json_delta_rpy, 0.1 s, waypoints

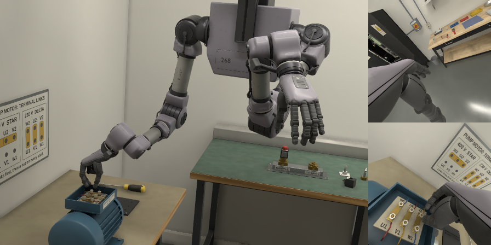R 350 -437 227, 0 0 -100, 9 -100 0, 14, tips 15 32 125, 22 61 125, 5 61 125, -11 40 66, -27 38 59. L 565 263 599, 0 0 -100, -80 -61 0, 96, tips 15 12 123, 26 -105 124, 5 -106 125, -16 -106 122, -40 -102 103. Base. Camera 1638 436 883, -89 -37 -26, -40 91 7

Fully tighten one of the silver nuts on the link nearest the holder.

{"right": {"position": {"x": 6.5, "y": 7.7, "z": -1.0}, "rotation": {"roll": 0.0, "pitch": 0.0, "yaw": 10.5}, "grip": 0.15, "thumb": {"thumb_x": -0.1, "thumb_y": -0.1, "thumb_z": 0.0}, "index": {"index_x": 0.2, "index_y": 0.1, "index_z": 0.0}, "middle": {"middle_x": 0.0, "middle_y": 0.1, "middle_z": 0.0}, "ring": {"ring_x": -0.3, "ring_y": -0.3, "ring_z": 0.5}, "little": {"little_x": 0.3, "little_y": -0.6, "little_z": -0.7}}, "left": {"position": {"x": -0.2, "y": -0.1, "z": -0.4}}, "base": {"forward": -0.4, "left": 0.0, "turn_left": 0.0}}
